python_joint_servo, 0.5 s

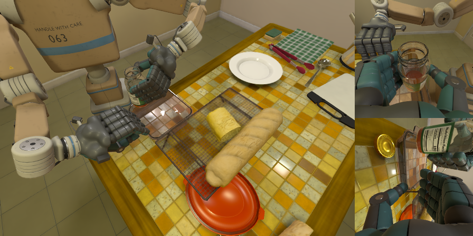R joints 63 -4 45 67 -98 -81, 578 169 106, -33 80 -51, -19 47 86, 31, tips 0 -30 181, 43 26 183, 14 26 183, -14 26 183, -43 26 183. L joints -1 72 121 -56 54 -149, 422 220 156, 24 -86 -44, -96 -27 1, 67, tips 0 48 180, 43 -45 184, 14 -45 184, -14 -45 184, -43 -45 184. Torso joints 443. Camera 911 241 588, -56 14 -81, 30 95 -4
right.servo_j([1.101, -0.061, 0.794, 1.172, -1.711, -1.408])
right.gripper.move(0.031)
right.move_thumb(0.000, -0.030, 0.181)
right.move_index(0.043, 0.026, 0.183)
right.move_middle(0.014, 0.026, 0.183)
right.move_ring(-0.014, 0.026, 0.183)
right.move_little(-0.043, 0.026, 0.183)
left.servo_j([-0.015, 1.262, 2.115, -0.977, 0.949, -2.608])
left.gripper.move(0.067)
left.move_thumb(0.000, 0.048, 0.180)
left.move_index(0.043, -0.045, 0.184)
left.move_middle(0.014, -0.045, 0.184)
left.move_ring(-0.014, -0.045, 0.184)
left.move_little(-0.043, -0.045, 0.184)
torso.move(0.443)

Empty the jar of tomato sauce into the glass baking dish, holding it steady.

right.servo_j([1.103, -0.071, 0.791, 1.169, -1.713, -1.415])
right.move_index(0.043, 0.027, 0.183)
right.move_middle(0.014, 0.027, 0.183)
right.move_ring(-0.014, 0.027, 0.183)
right.move_little(-0.043, 0.027, 0.183)
left.servo_j([-0.014, 1.264, 2.113, -0.974, 0.951, -2.609])
left.gripper.move(0.052)
left.move_thumb(0.000, 0.029, 0.177)
left.move_index(0.043, -0.036, 0.183)
left.move_middle(0.014, -0.035, 0.182)
left.move_ring(-0.014, -0.035, 0.182)
left.move_little(-0.043, -0.035, 0.182)
